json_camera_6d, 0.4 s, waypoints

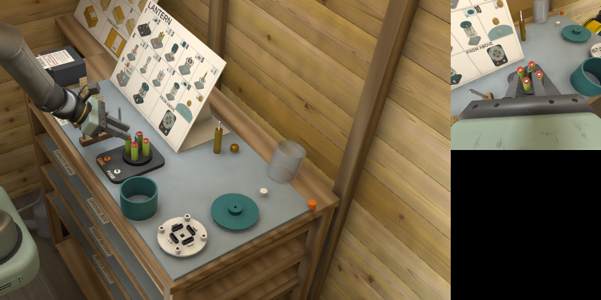R -273 -50 1520, 76 37 53, 18 66 -73, 25. Camera 1100, 8 -75 -66
{"arm": {"position": [-0.273, -0.050, 1.520], "rotation": [0.620, -0.655, -0.432, 0.183, 0.656, -0.732], "gripper": 0.025}}

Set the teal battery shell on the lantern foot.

{"arm": {"position": [-0.262, -0.074, 1.473], "rotation": [0.697, -0.590, -0.408, 0.121, 0.658, -0.743], "gripper": 0.098}}
